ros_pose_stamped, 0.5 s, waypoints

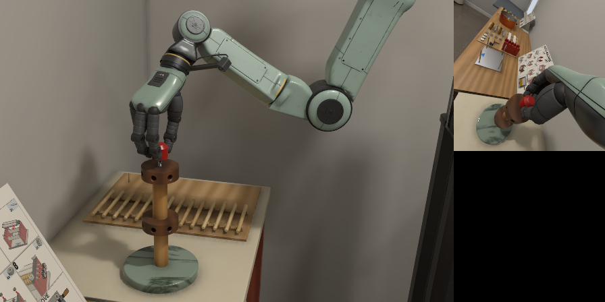R 552 200 303, 1 2 -100, 40 91 2, 23, tips 20 35 148, 31 76 150, 7 77 150, -13 51 67. Camera 246 1213 712, 15 -92 -36, -98 -17 3
pose: {position: {x: 0.5520, y: 0.2001, z: 0.3031}, orientation: {x: 0.206, y: 0.978, z: 0.012, w: 0.002}}
gripper: {position: 0.0231}
thumb: {thumb_x: 0.0198, thumb_y: 0.0347, thumb_z: 0.1483}
index: {index_x: 0.0308, index_y: 0.0765, index_z: 0.1498}
middle: {middle_x: 0.0074, middle_y: 0.0773, middle_z: 0.1497}
ring: {ring_x: -0.0133, ring_y: 0.0507, ring_z: 0.0675}

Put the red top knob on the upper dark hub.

pose: {position: {x: 0.5522, y: 0.2001, z: 0.2927}, orientation: {x: 0.206, y: 0.979, z: 0.014, w: 0.005}}
gripper: {position: 0.0087}
thumb: {thumb_x: 0.0220, thumb_y: 0.0616, thumb_z: 0.1393}
index: {index_x: 0.0288, index_y: 0.0630, index_z: 0.1457}
middle: {middle_x: 0.0071, middle_y: 0.0627, middle_z: 0.1439}
ring: {ring_x: -0.0133, ring_y: 0.0499, ring_z: 0.0681}
